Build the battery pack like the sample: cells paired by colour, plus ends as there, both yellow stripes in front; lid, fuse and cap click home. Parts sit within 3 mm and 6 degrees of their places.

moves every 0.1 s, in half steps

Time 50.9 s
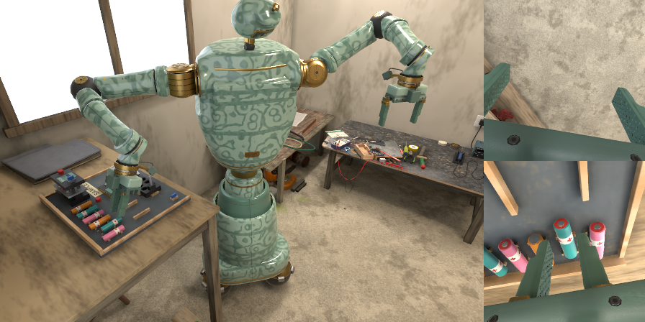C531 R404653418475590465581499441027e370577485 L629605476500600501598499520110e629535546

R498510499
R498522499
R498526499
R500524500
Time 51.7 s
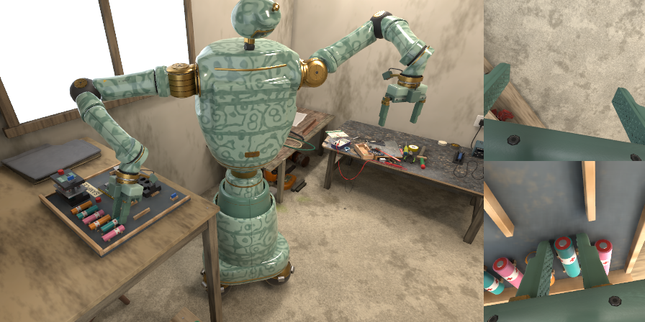C531 R404660417475590465581499441027e370578482 L629605475500600501598500520110e629535546

hold
hold
hold
R499496502
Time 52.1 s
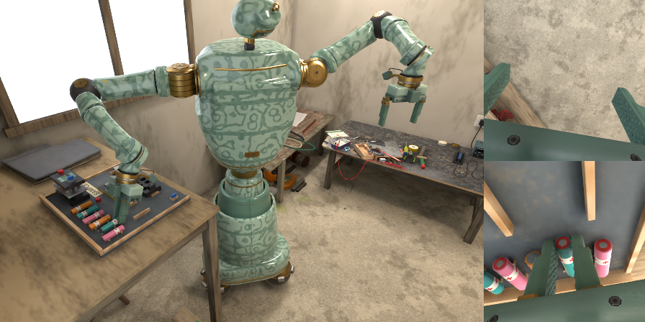C531 R403660417475590465581499441017e370578482 L629605476500600501598500520110e629535546

R499484502
R501466503501502496500
R503452511506506487500
R506446527514512475500
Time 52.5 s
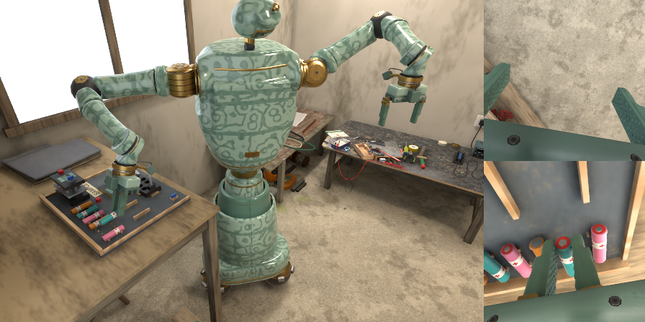C531 R404652419480593469579496438017e369577486 L629605475500600501598500520110e629535546

R510458547524522457500e489504562 Le500500500
R514470561534530439500e491512568
R519474567537532430500
R519472567537532430500
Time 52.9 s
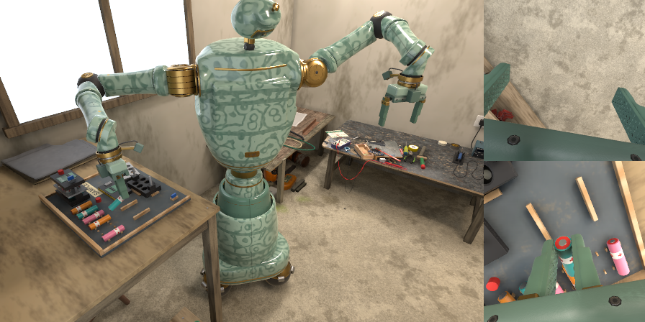C531 R407645432519598493559483421017e368579500 L629605476500600501598500520110e629535546

R521468567537534428500e501516557
R520466565539534428500e503522551
R520464565539534428500
R516462562539534428500
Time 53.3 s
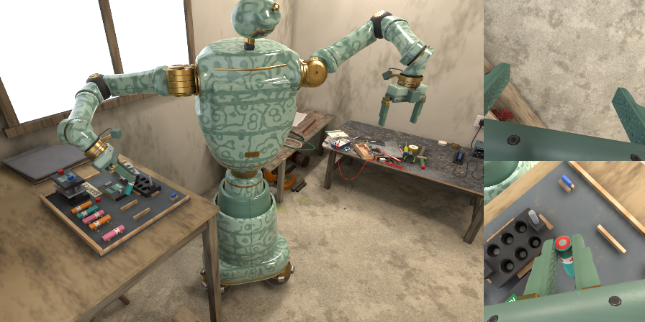C531 R411639444560580506532483407017e368582512 L629605476500600501598500520110e629535546

R517464560536532432500
R516472557532528439500e510520547
R521494553523520459500e512522543
R525516546513510479500
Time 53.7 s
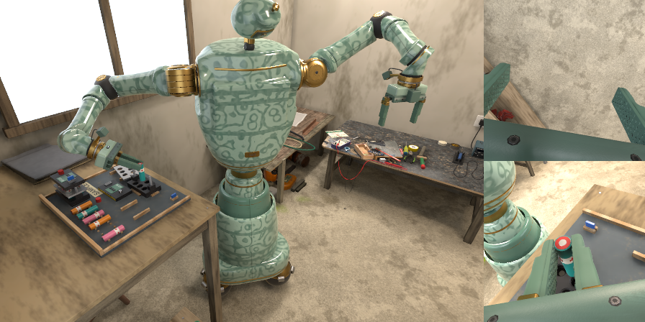C531 R414634456589546506508497400017e370586522 L629605476500600501598500520110e629535546

R525530535505504491500
R519532525
R512528516
R504520508
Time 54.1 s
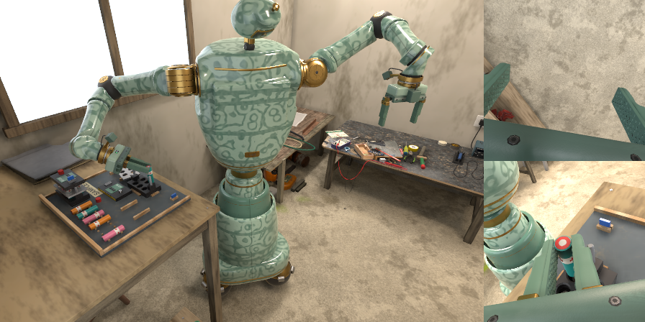C531 R419641462591542505506499400017e372587526 L629605476500600501598500520110e629535546

hold
hold
hold
hold
R499504497501498503500
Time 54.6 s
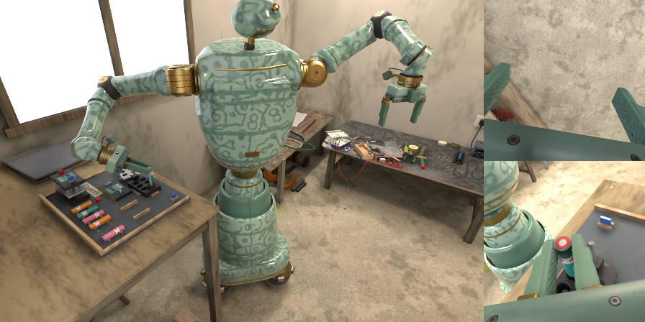C531 R419641462591542505506499400017e372587525 L629605476500600501598500520110e629535546

R499508497503498503500
R501514498501498503500
R500518500
R499518502
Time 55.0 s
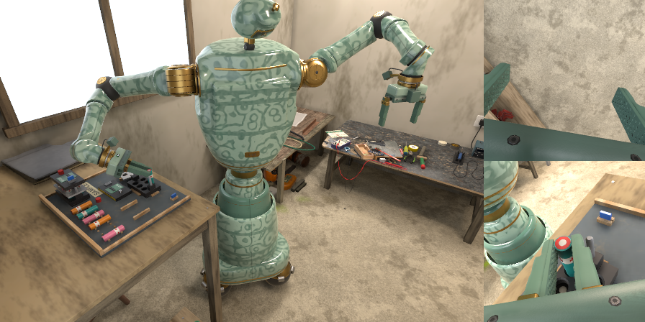C531 R418644462590543507508500400017e371587523 L629605476500600501598500520110e629535546

R500514500e501506498
R500508500e502510501
hold
hold
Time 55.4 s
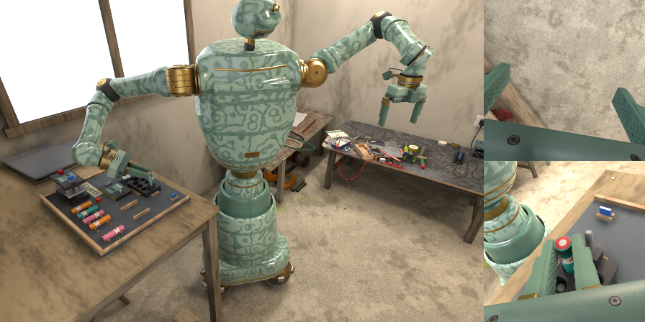C531 R418646462590543506507500400017e371589522 L629605476500600501598500520110e629535546

hold
R499500502502500501510
R499500502501500503504
R500498500
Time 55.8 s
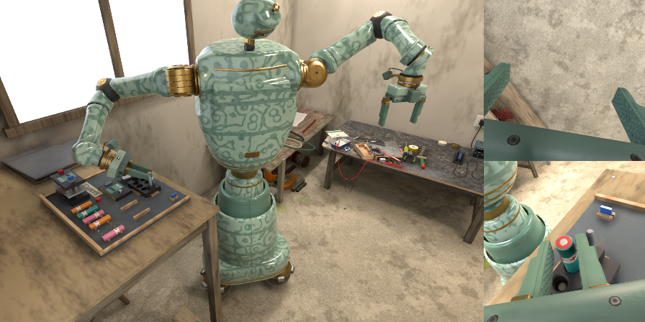C531 R418646462590544507507500400021e371589523 L629605476500600501598499520110e629535546

R496488499500500500500
R490478499500502500500
R482470492508508502500
R472466483517518507506
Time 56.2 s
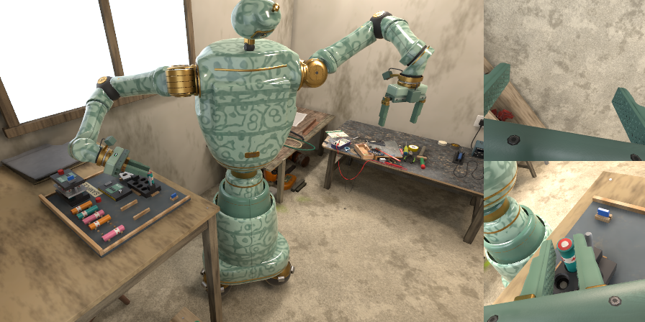C531 R416642461589545505505502400021e371587524 L629605476500600501598500520110e629535546

R461478465534536519500
R450492451552554529500e498486499
R443500442561564532500e495480490
R441504442561566534500e492478479
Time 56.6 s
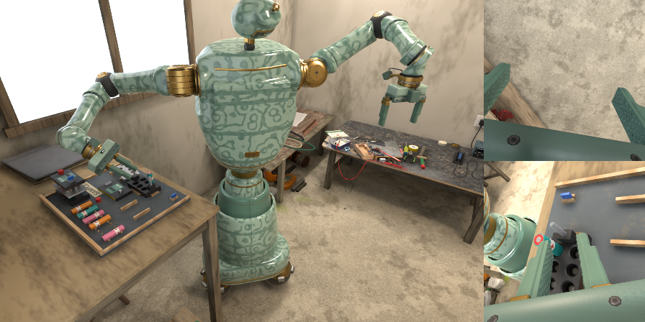C531 R406639451579561493467533411027e371583524 L629605476500600500598500520110e629535546

R440506444563566534500e489474467
R438506445564568537500e488472452
R439508447562568536500
R438514449562568536500
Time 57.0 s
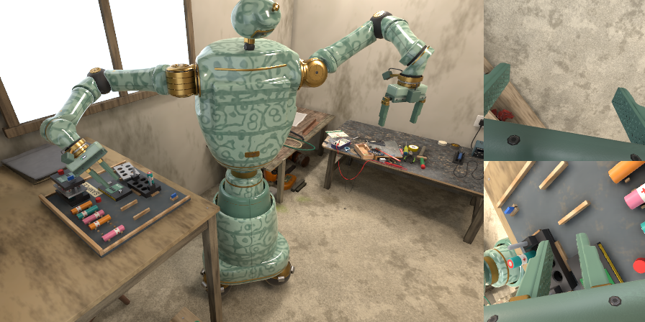C531 R393641440556582493423549460027e368577513 L629605476500600501598500520110e629535546

R438518451563568534500
R440520452564568537500
R440518452564568537500
R442518457562566536500
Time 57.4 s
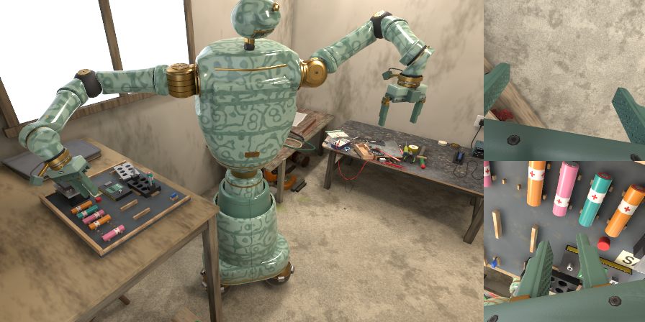C531 R380644429534593512408530525027e368575492 L629605476500600501598499520110e629535546

R451524464555558532500
R461528469546548527500
R476530482528528517500
R489528495510510507500
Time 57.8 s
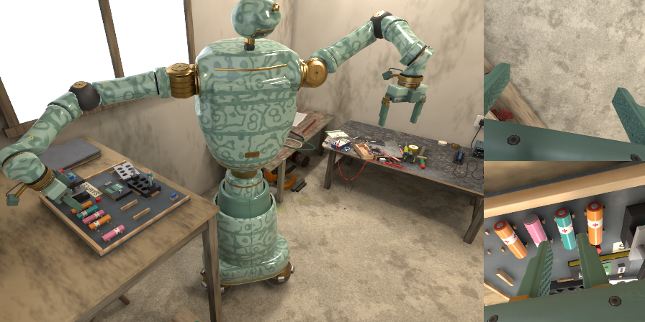C531 R372650422525591532420501560027e374579472 L629605475500600501598499520110e629535546

R495518503
hold
R500500500500500500500
hold
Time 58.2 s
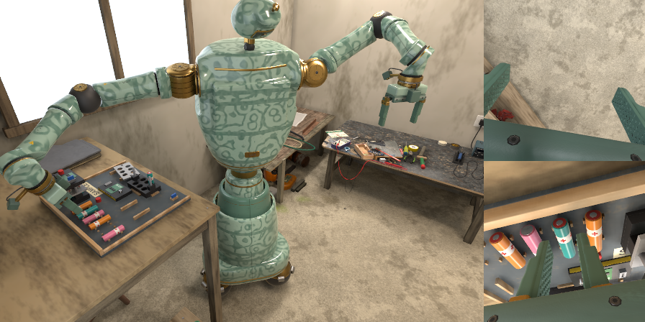C531 R371652422525591533421499561027e375580471 L629605476500600501598499520110e629535546

hold
R501510503
R501520503501500498500
R502526501
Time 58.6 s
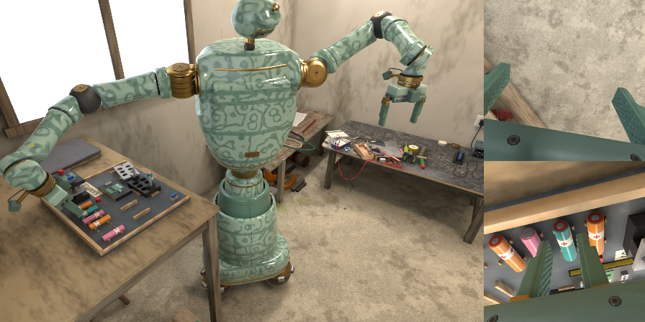C531 R371655422525591533421499561027e375581470 L629605476500600501598500520110e629535546

R503528499501502498500
R502522501
R499514502
hold
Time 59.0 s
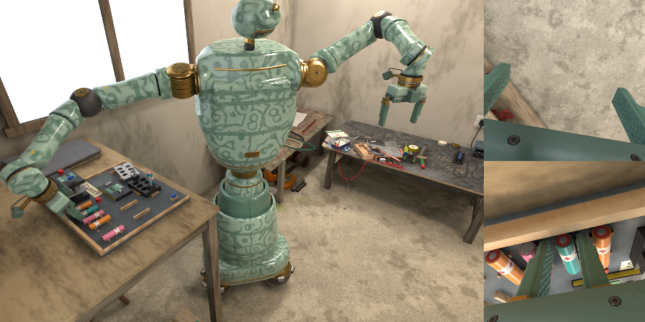C531 R372660422526590533422500562027e376582468 L629605475500600501598500520110e629535546

R500502500500500500473
hold
hold
hold
R500496500
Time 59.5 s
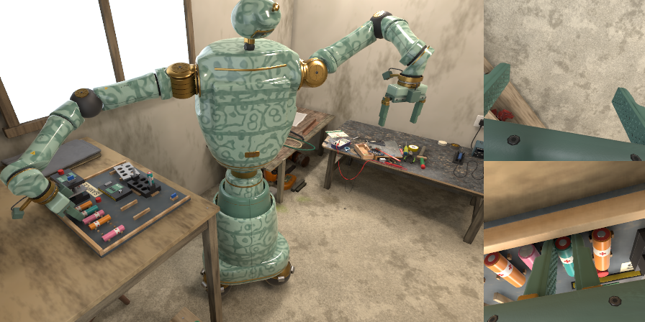C531 R372660422526590534422500562017e376583468 L629605476500600501598500520110e629535546

R500484500
R502468501498498499500
R508454507491490495500
R517446514481480488500
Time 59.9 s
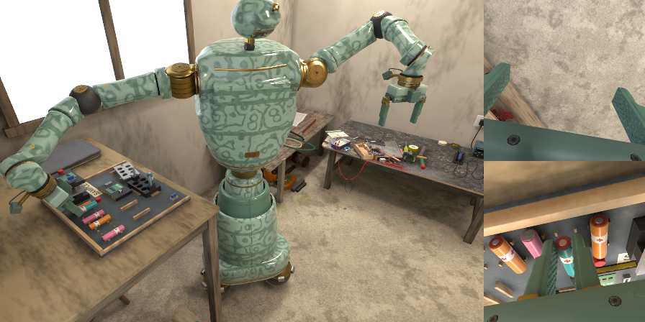C531 R373654422526591531420503559017e374580472 L629605475500600501598499520110e629535546

R530456524463462478500
R545470531446444471500
R553478538439436466500e475482612
R557476539436434463500e485496607
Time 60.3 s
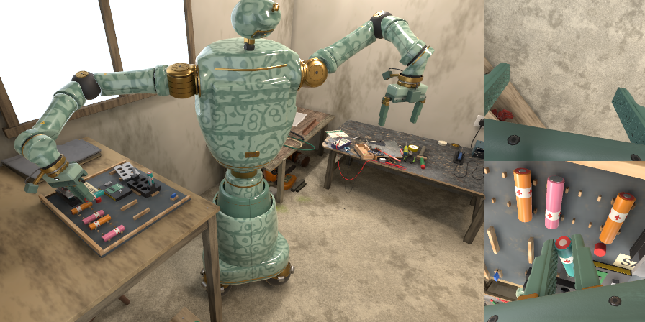C531 R381646429536593510408533520017e368574492 L629605476500600501598500520110e629535546

R559476539437434461500e494500599
R558474541436434463500e500504586
R560474544436434463500e504512575
R560472544436434463500e506516561
